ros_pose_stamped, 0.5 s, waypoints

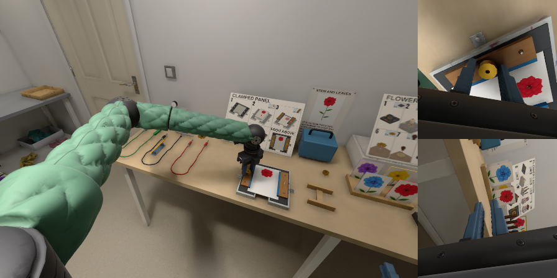R 557 -366 26, 100 6 -1, 1 0 100, 12. L 756 123 52, 0 0 -100, 81 -58 0, 36. Base. Head 25 35. Camera 139 36 663, 74 35 -58, 42 -91 0
right_pose: {position: {x: 0.5568, y: -0.3656, z: 0.0257}, orientation: {x: 0.487, y: 0.515, z: 0.513, w: 0.484}}
right_gripper: {position: 0.0123}
left_pose: {position: {x: 0.7563, y: 0.1229, z: 0.0519}, orientation: {x: 0.889, y: 0.457, z: -0.001, w: 0.001}}
left_gripper: {position: 0.0361}
base: {forward: 0.0000, left: 0.0000, turn_left: 0.000}
head: {pan: 0.437, tilt: 0.612}

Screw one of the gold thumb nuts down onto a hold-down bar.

right_pose: {position: {x: 0.5567, y: -0.3656, z: 0.0258}, orientation: {x: 0.486, y: 0.516, z: 0.513, w: 0.484}}
left_pose: {position: {x: 0.7565, y: 0.1224, z: 0.0520}, orientation: {x: 0.522, y: 0.853, z: 0.000, w: 0.001}}
